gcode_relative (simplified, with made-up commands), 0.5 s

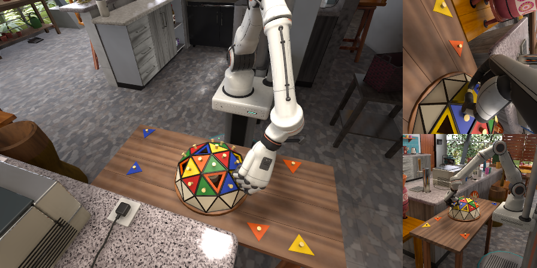R 559 144 128, -22 -53 -82, 93 16 -34, 1, tips 24 50 154, 26 80 156, 9 63 91, -15 59 82, -31 58 74. Base. Camera 1008 186 789, -65 -29 -70, -36 93 -4

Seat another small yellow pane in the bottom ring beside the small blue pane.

G91 G1 X-1.4 Y-9.8 Z-8.1 A-0.7 B0.0 C0.4 S0.0
